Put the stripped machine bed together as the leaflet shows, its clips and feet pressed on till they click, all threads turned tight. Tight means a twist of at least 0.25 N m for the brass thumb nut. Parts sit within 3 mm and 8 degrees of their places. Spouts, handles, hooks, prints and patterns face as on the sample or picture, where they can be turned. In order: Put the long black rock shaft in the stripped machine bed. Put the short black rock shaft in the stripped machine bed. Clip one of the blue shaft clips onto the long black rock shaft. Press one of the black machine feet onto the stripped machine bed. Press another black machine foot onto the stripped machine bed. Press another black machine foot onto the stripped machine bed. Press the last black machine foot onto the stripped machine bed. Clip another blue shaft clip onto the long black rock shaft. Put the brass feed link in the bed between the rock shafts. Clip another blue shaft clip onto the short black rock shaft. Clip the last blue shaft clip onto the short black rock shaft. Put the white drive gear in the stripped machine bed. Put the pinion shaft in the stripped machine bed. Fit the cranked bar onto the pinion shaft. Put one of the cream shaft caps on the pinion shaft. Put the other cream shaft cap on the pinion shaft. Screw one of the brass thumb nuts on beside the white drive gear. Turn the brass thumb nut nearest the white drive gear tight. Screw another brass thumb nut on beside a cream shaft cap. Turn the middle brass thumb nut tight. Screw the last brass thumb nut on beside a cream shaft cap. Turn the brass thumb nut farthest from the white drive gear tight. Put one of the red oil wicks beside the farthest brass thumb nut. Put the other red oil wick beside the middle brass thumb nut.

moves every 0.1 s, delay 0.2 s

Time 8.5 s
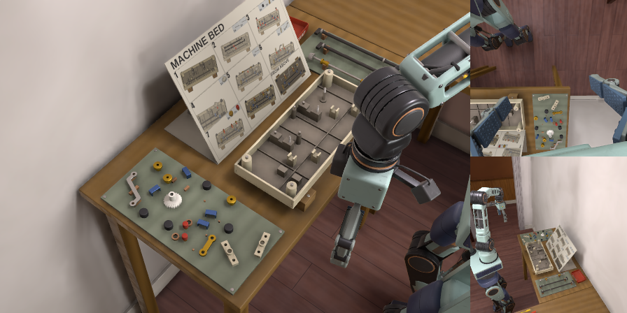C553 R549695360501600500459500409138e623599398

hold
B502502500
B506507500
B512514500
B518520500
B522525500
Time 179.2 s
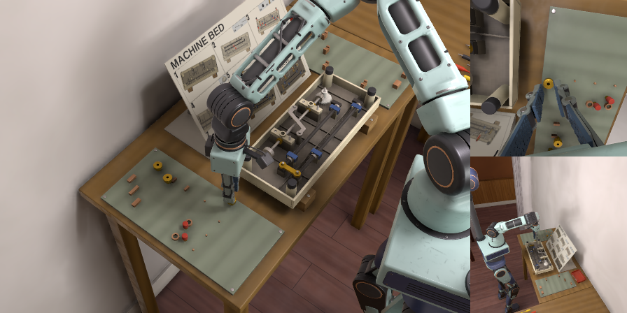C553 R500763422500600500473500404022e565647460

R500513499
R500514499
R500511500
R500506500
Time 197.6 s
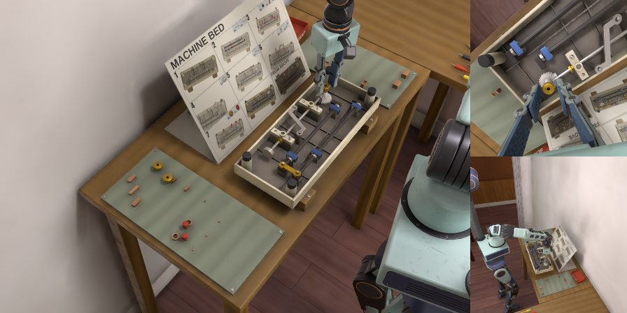C553 R560751496499600500427499432030e630643459

R500500500500445500500
R500500500500445500500e507516505
R500501500500445500500
R500501500500445500500e507515504
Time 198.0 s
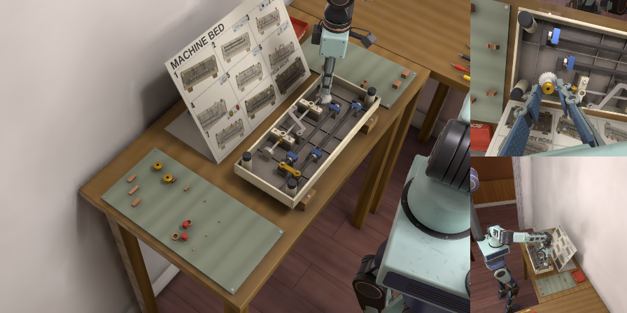C553 R560751496499600499501499400030e634650461

R500500500501446500500e506516504
R500500500501446500500
R500500500500445500500e505514503
R500500500500445500500
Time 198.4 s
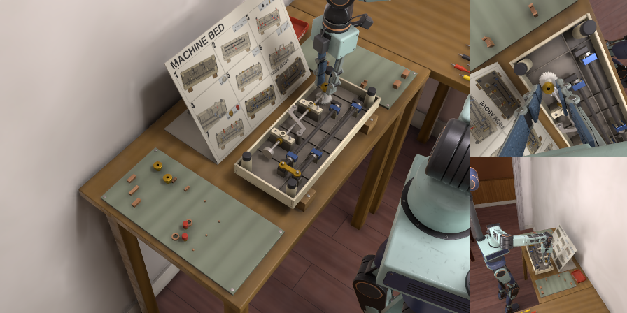C553 R560751496500600500575500434030e637656463

R500501500500444500500e506514502
R500501499500445500500
R499500499500444500500e503512502
R500500500500445500500e504513502
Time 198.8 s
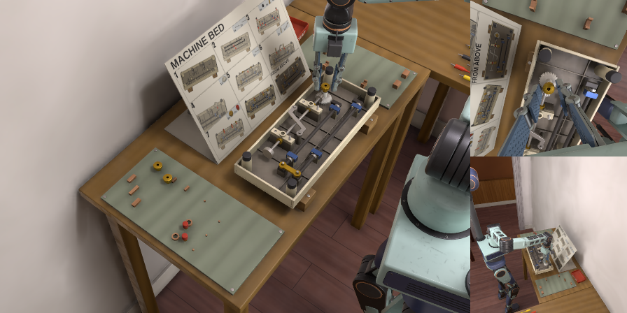C553 R560751496500600499599501511030e639662464

R500500500500445500500e505519503
R500500500500449500500e505517502
R500501500500468500500
R501500500500490500500
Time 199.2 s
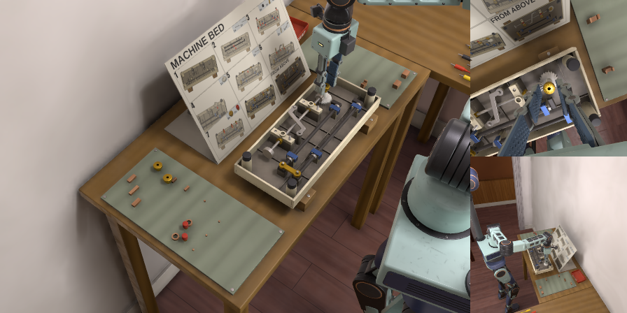C553 R560751496500600499559501581030e641669465

R500500500
R500500500500500500500
R500500500500500500470
hold
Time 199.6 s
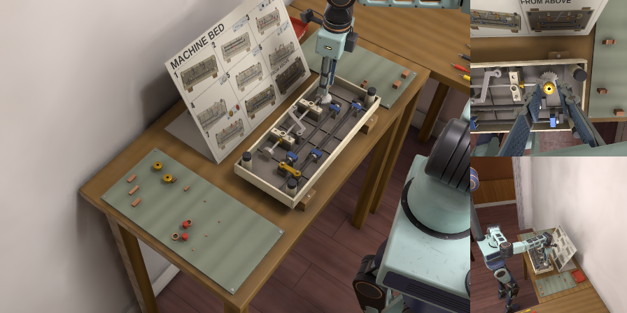C553 R560751496500600499543501590030e641669465

hold
hold
hold
hold
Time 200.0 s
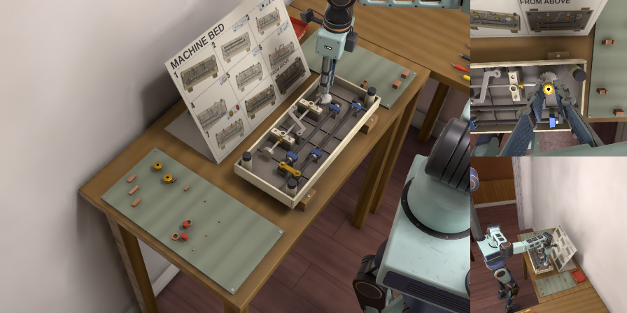C553 R560751496500600499543501590021e641669465

R499500499500504500500
R499500499500523500500e499497500
R499500499500544500500
R499500499500553500500e497491499
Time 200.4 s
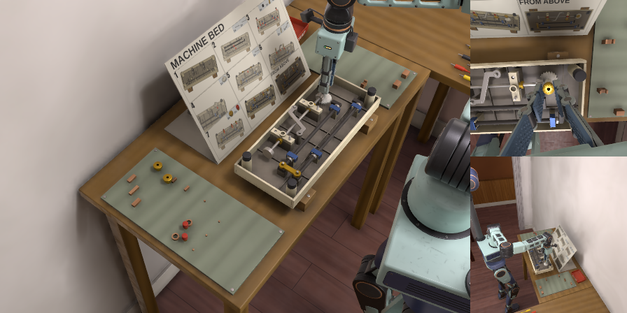C553 R560751496500600499549501587020e641669465

R499500500500555500500
R499500500500555500500e497490499
R500500500500555500500
R500500500500555500500e496490499
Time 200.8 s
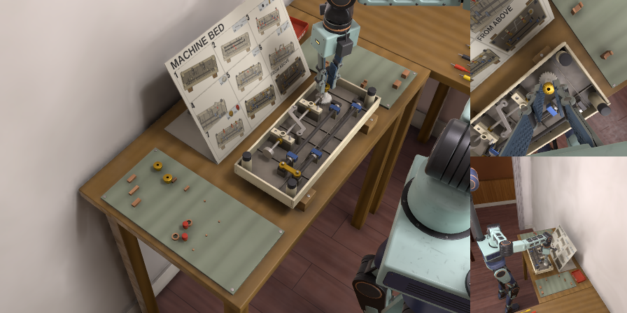C553 R560751496499600500597501526020e640664464

R500500500500555500500
R500500500500554500500e496489498
R500500500500556500500
R500500500500556500500e495488498
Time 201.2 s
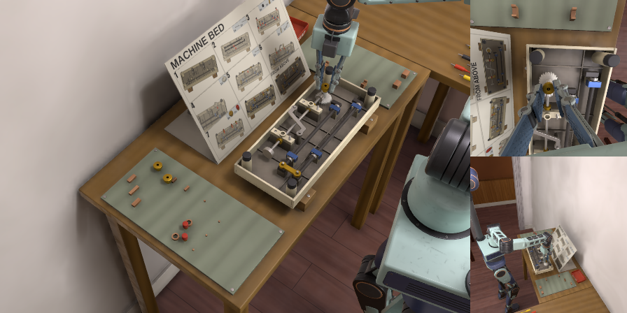C553 R560751496500600500590500456020e639660463

R500499500500555500500
R500499500500555500500e494487497
R500499500500555500500
R500499500500555500500e493486497
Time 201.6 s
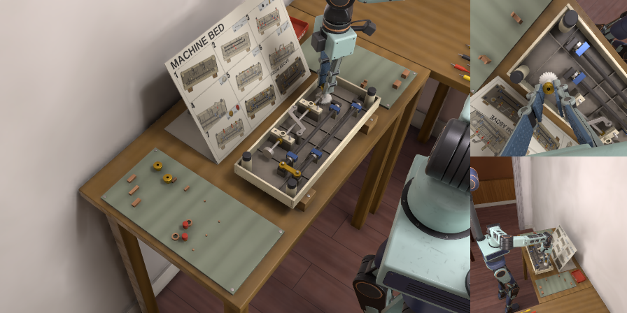C553 R560751496500600500526500404020e636654462

R500499499500555500500
R500499499500555500500e492485496
R500499499500554500500
R500499499500555500500e490484495
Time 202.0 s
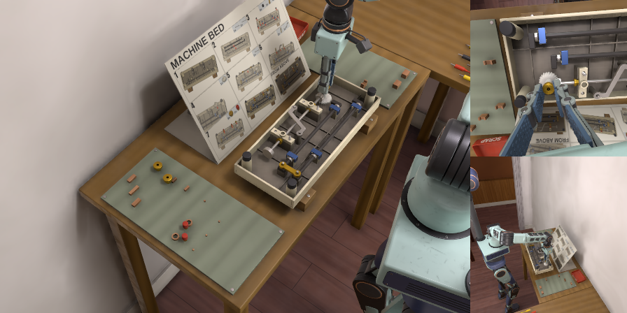C553 R560752496500600500446500416020e633648461

R500499499500555500500
R500499499500554500500e489484494
R500499499500555501500
R500499499500556501500e487484494
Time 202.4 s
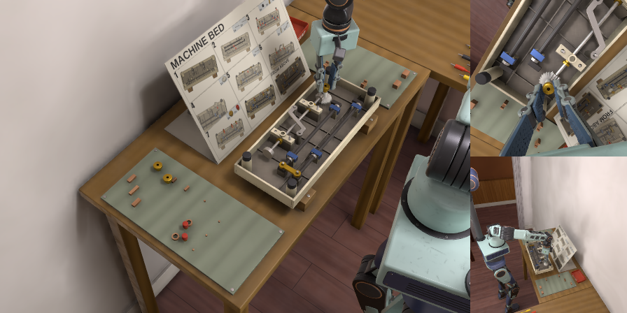C553 R560752496500600500401500484020e628641459

R499499499500555500500
R499498499500556500500e485484493
R499498499500555500500
R499498499500555500500e484485493
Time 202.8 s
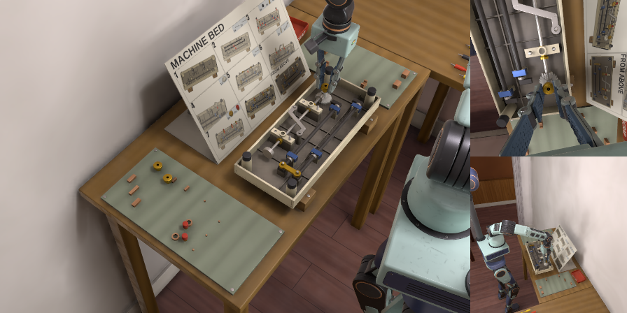C553 R560752496500600499422501562020e622634456

R499498499500554500500
R499498499500554500500
R499498499500551500500e472482489
R499498500500532500500
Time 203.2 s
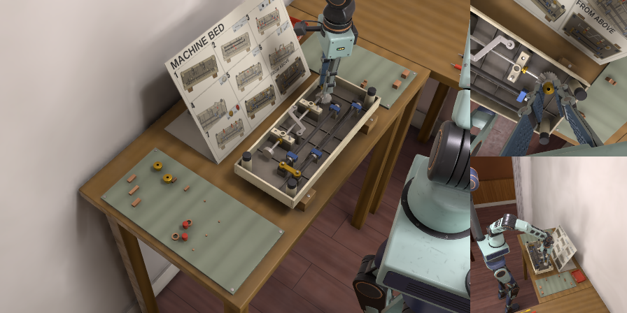C553 R560752496500600499504501600020e612626452

R499498500500512500500
hold
hold
R499498500500499500510
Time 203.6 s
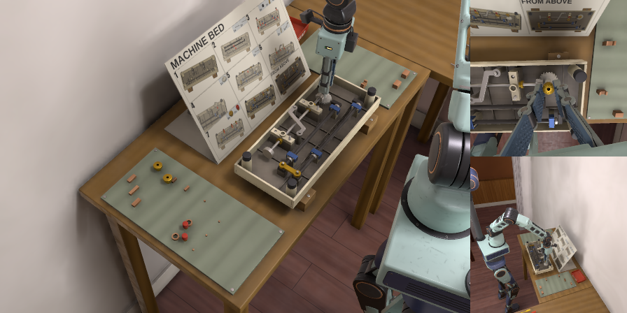C553 R560752496499600499542501591020e607623450

hold
hold
hold
R500500500500496500500e497499498
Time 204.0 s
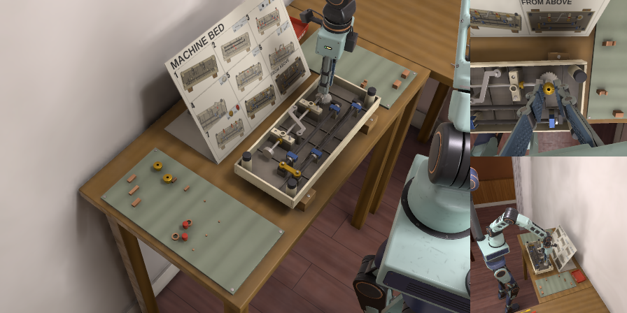C553 R560751496499600499542501591030e607623450

R500500500500477500500e497499499
R500500500500456499500
R501501500500446500500e515509506
R501501500500446500500e520512507
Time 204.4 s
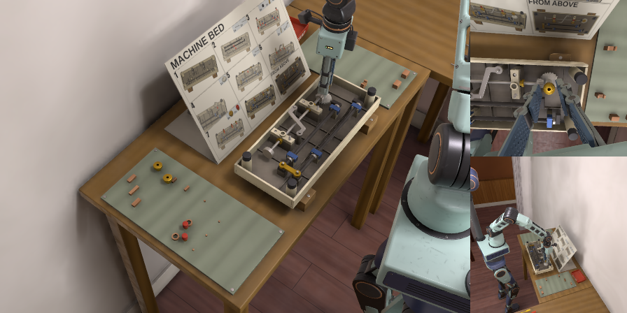C553 R560751496499600499528501596030e607623450

R500500500500445500500
R500500500500444500500e519513507
R500500500500445500500
R500500500500446500500e518514507
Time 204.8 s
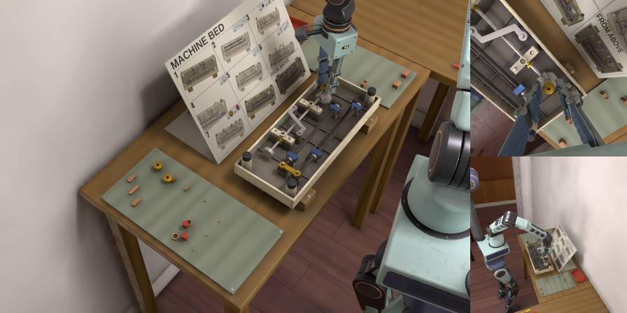C553 R560751496500600499440500580030e615629453

R500500500500445500500
R501501500500444500500e518517507
R500501500500445500500
R500500500500446500500e515517507
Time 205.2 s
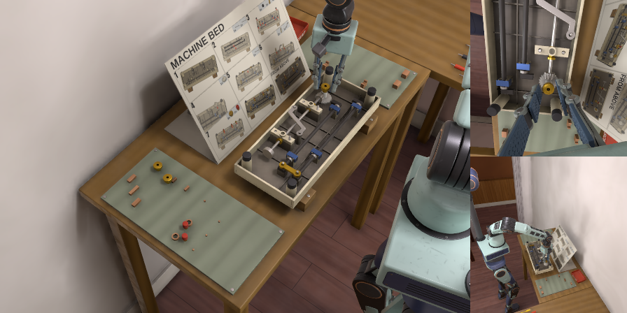C553 R560751496500600500400500509030e623635456

R499500500500446500500
R500501500500446500500e513517506
R500500499500445500500
R500500499500445500500e511517505
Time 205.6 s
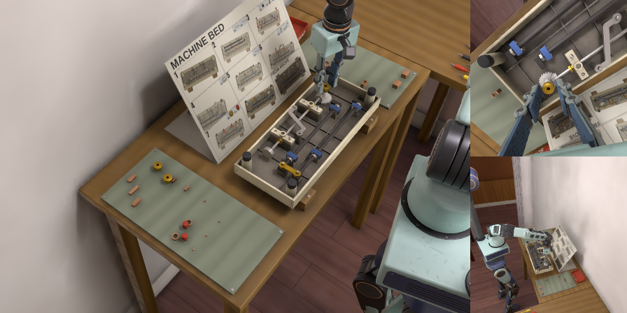C553 R560751496500600500420499441030e628640458

R500500500500444500500
R500501500500444500500e509517505
R500501500500445500500
R500500500500445500500e507516504
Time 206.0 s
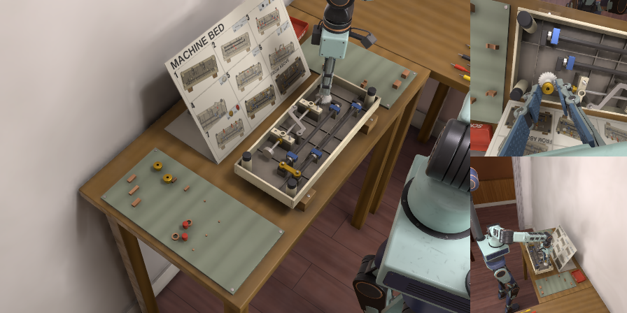C553 R560751496499600499501499400030e634649461

R500500500501445500500
R500500500500445500500e506515503
R500500500500446499500
R500501500500446500500e505514503
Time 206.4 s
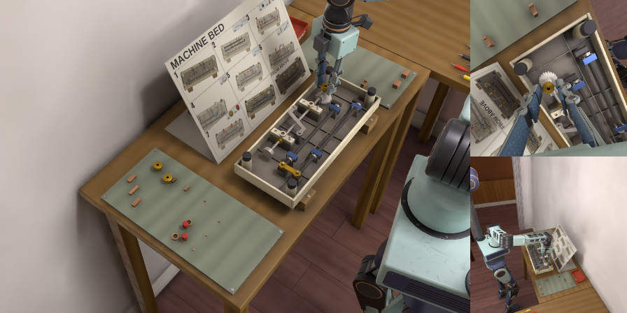C553 R560751496499600500575500434030e637656463

R500500500500444500500
R501500500500444500500e505513502
R499500500500446500500
R500500500500445500500e504513502
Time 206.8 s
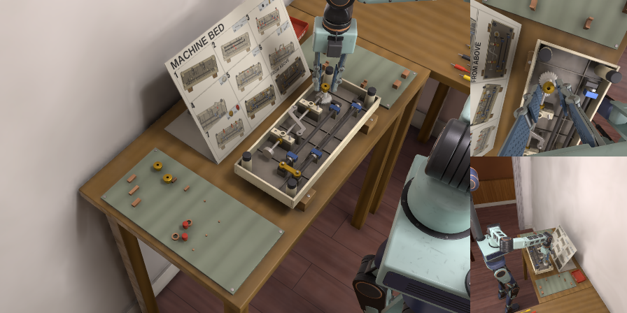C553 R560751496500600499599500511030e639661464

R500500500500445500500e506520503
R500501499500449500500
R500501500500469500500e502509501
R500500500500489500500
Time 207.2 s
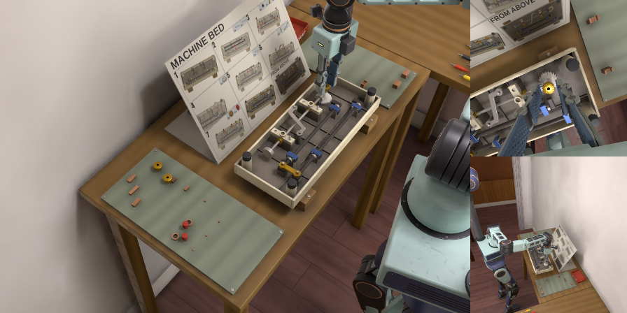C553 R560751496500600499559500581030e640667465

hold
R500500500500500500500
hold
R500500500500500500470
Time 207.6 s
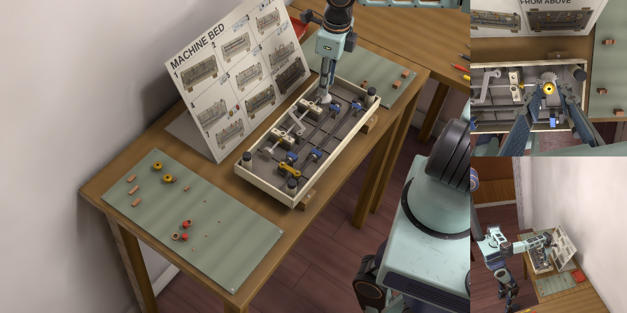C553 R560751496500600500543500590030e641669465

hold
hold
hold
hold
hold
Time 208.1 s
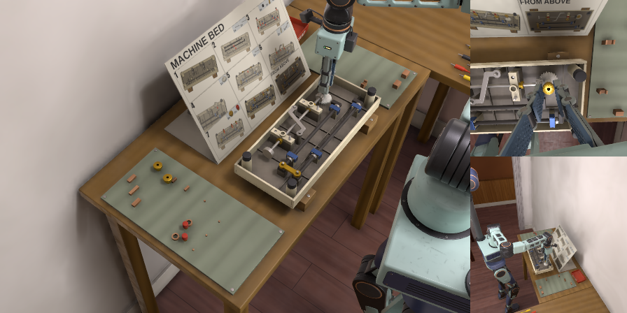C553 R560751496500600500543500590021e641669465

R500500499500504500500
R500500499500523500500
R500500499500544500500e499493499
R500500499500554500500
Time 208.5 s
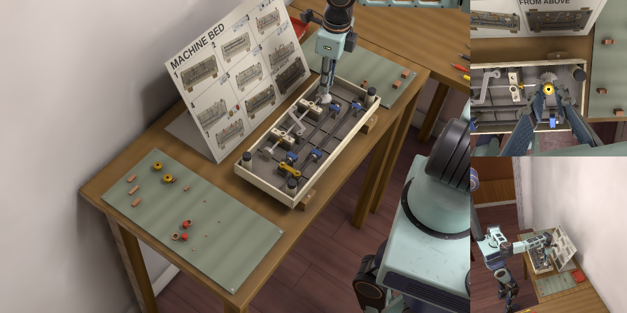C553 R560751496500600500545500589020e641669465

R500500499500555500500e497491499
R500500499500556500500
R500499499500556500500e497489498
R500499499500556500500
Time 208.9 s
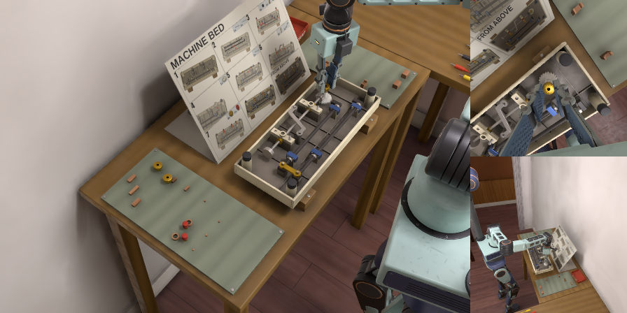C553 R560751496500600500596500527020e639663464

R500499499500556500500e497489498
R500499500500556500500
R500499500500556500500e496486497
R500499499500556500500e496487497
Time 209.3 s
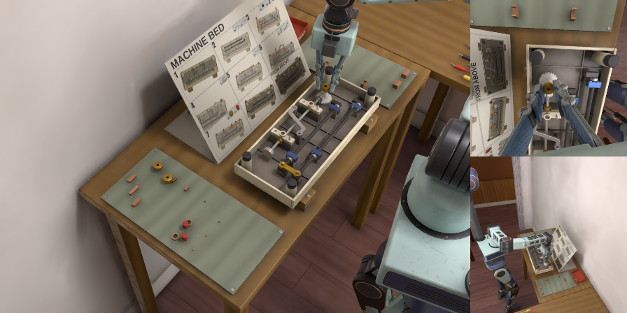C553 R560751496500600499584500446020e638658463

R500499499500555500500
R500499499500555500500e494486497
R500499499500554500500
R500499499500555500500e492485496
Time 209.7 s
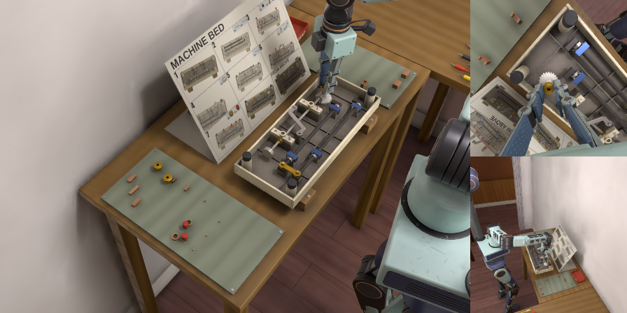C553 R560752496500600499516499401020e635652462

R500499499500555500500
R500499499500556500500e491484496
R500499499500555500500
R500499499500555500500e489484495
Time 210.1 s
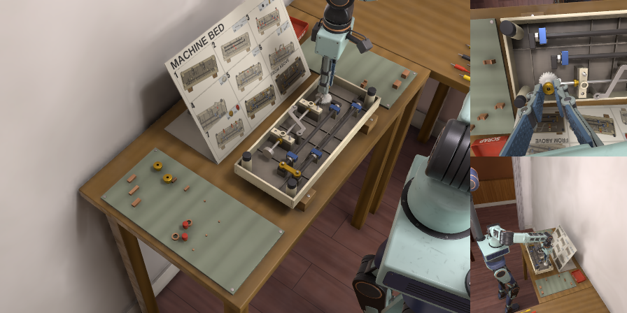C553 R560752496500600499437499422020e632646460

R500499499500555500500
R500498499500555500500e487484495
R499498499500555500500
R499498499500555500500e485484494
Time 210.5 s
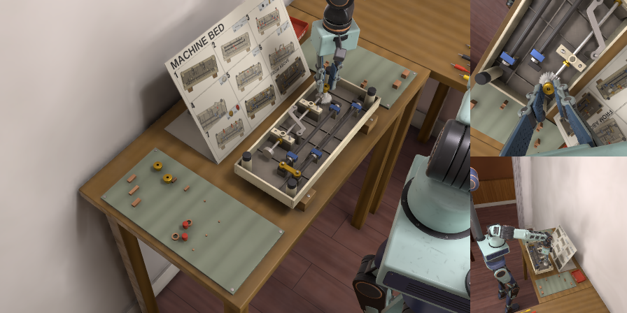C553 R560752496500600500401499484020e628640458

R499498499500555500500
R499498499500556500500e484485493
R499498499500555500500
R499498500500555500500e483486493
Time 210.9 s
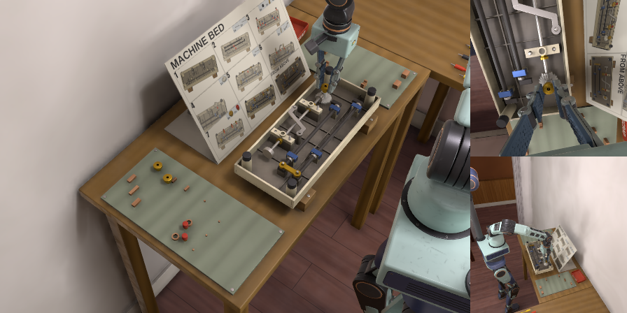C553 R560752496500600500428500570020e620632455

R499498500500555500500
R499498499500555500500
R499498499500553500500e471482489
R500498500500534500500
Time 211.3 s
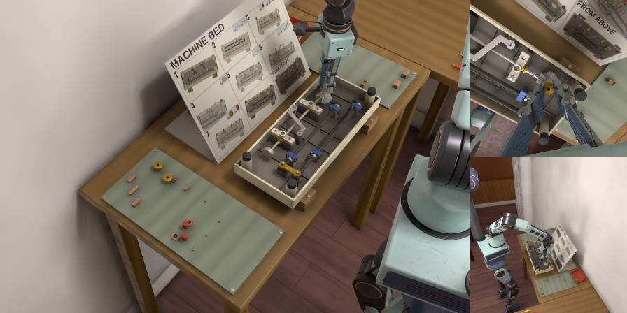C553 R560752496500600500492500600020e614627453

hold
hold
hold
R501498499500501500516
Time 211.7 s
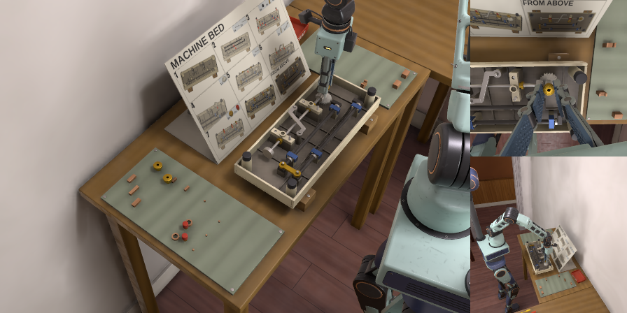C553 R560752496500600500541500591020e606623450

hold
hold
hold
hold
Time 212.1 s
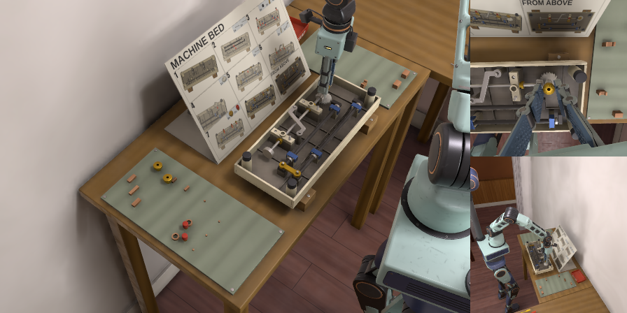C553 R560751496499600500542500591035e606622450

hold
R500500500500488500500e494498498
R500500500500467500500
R499500500500452500500
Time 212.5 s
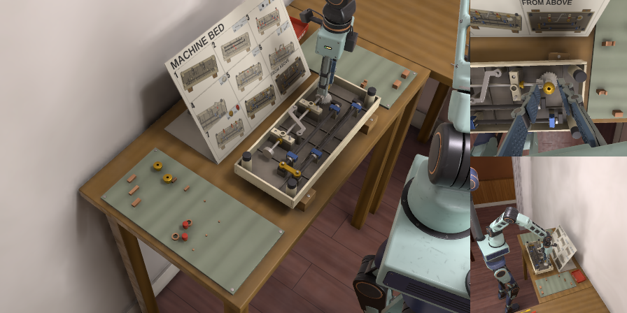C553 R560751496499600500540501592036e606623450

R501500500500448500500e516509507
R501500500500448500500
R500500500500449500500e518512507
R499500500500447500500
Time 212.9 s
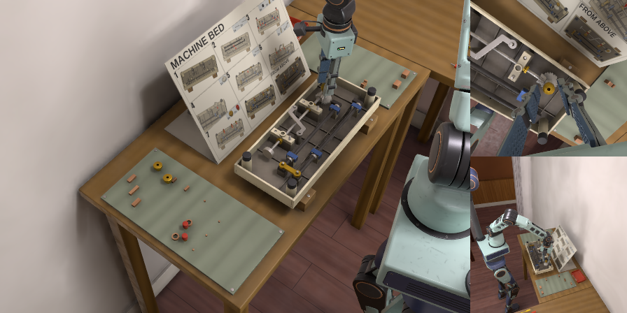C553 R560751496499600499462500592036e611625452

R500500501500448500500e518514507
R500497500500460500500
R500491500500480500500
R493485494500491500500
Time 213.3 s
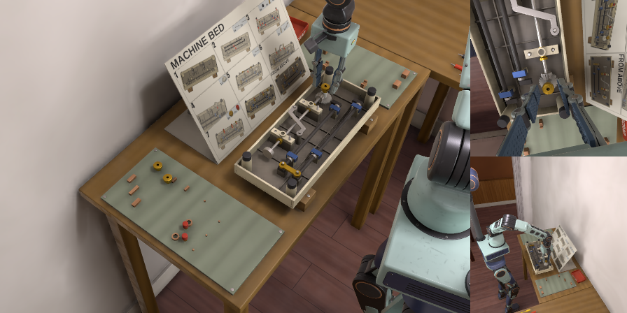C553 R560751496500600499412500548036e617629454

R483482486500489500500e496492494
R472484478500485500500e491493497
R465489473500483500500e485495500
R462495471500482500500e481498503
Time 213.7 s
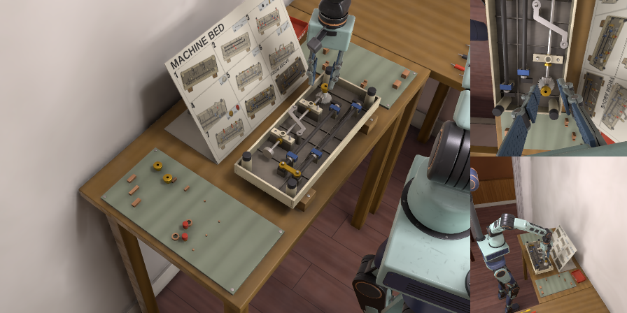C553 R553744490499600500403500525036e617627452

R461498470500482500500e479501505
R461499471500482500500e478504507
R461501472500482500500
R460502472499482500500
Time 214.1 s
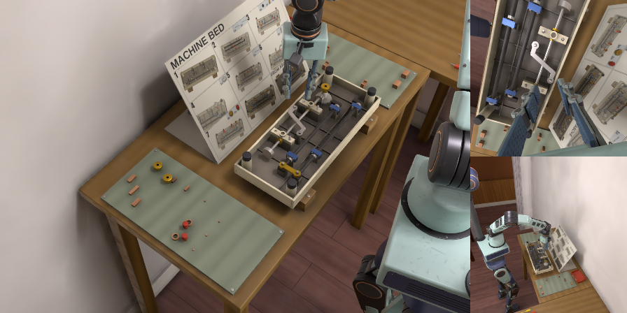C553 R538742479500600500400500502036e610626453

R460502473499482500500e473509509
R459502474500482501500e472511509
R460502475500482501500e470511507
R458502475500482500500e467513506
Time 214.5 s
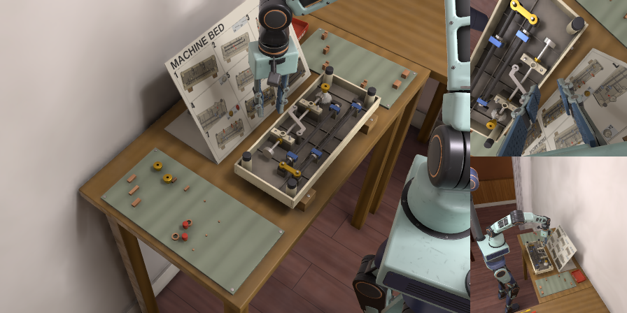C553 R521743467500600500404500473036e598629456

R457503477500482500500
R457504478500482501500
R457505479500482501500
R456505481500482501500e463520502
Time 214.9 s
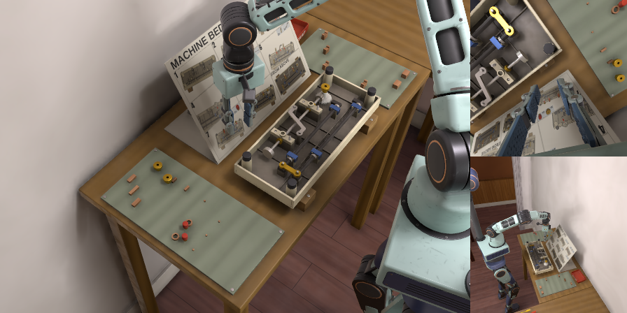C553 R500744455500600500416500445036e579637459

R455505483500481500500e462523500
R454506485500481500500e461524497
R454508489500482501500e462524494
R454511493500482501500e462526491
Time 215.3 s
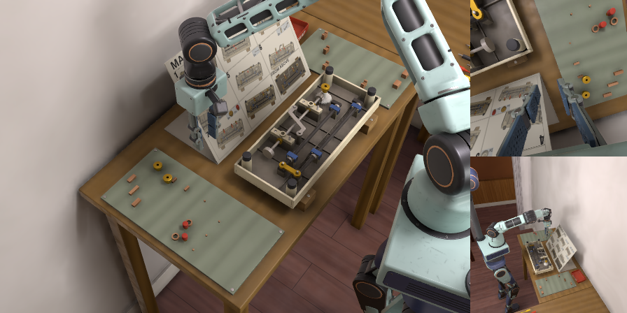C553 R480747447501600500435500424036e561646458

R455514498500482501500e463530490
R459519503501483501500e467532490
R467525507501484501500
R478526508501487501500
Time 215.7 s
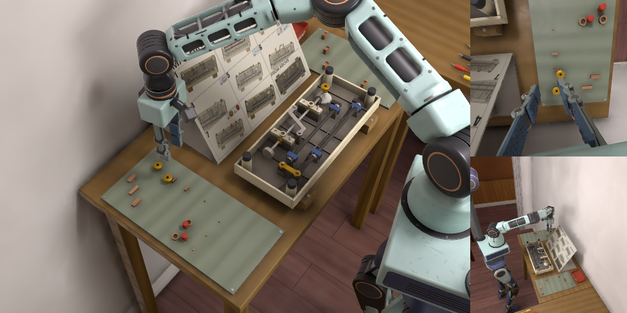C553 R463752445501600499456499410036e548656455

R490520506500491501500
R497512503500495501500
R500507502501498501500
hold
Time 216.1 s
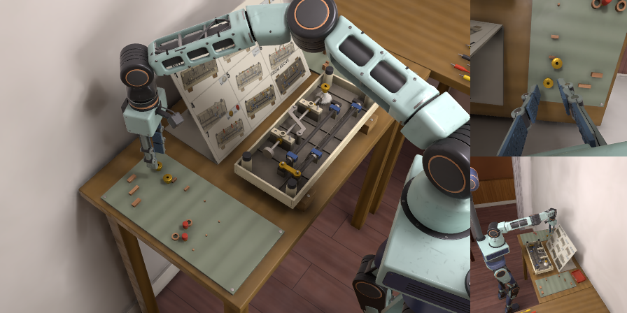C553 R455762448501600499473499404036e539668451

R500501500
hold
hold
R500504500
R500509500
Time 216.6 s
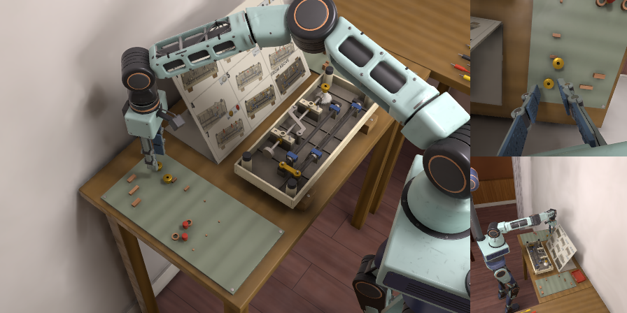C553 R455763448500600500473500404036e539668451

R500513500
R500514500
R500511500
R500507500
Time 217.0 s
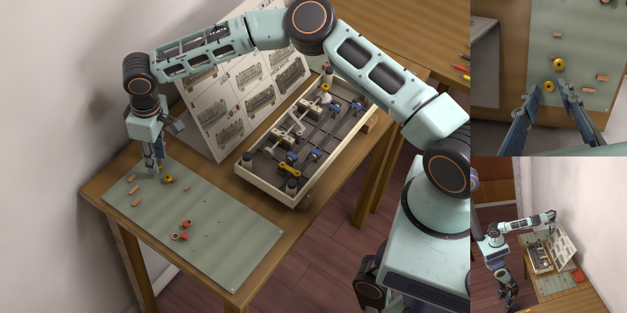C553 R455768448500600500473500404036e538671451

hold
R500501500
hold
hold
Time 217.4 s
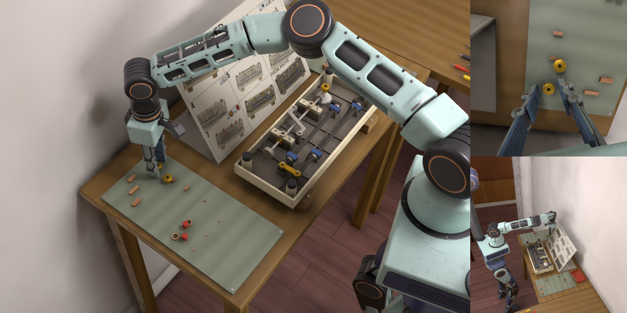C553 R455770448500600500473500404036e538672451

R500500500500500500464
hold
hold
hold
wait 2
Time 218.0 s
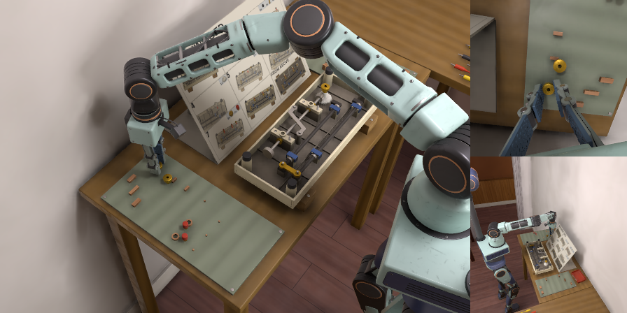C553 R455770448500600500473500404021e538672451

hold
hold
R500497499
R500491499
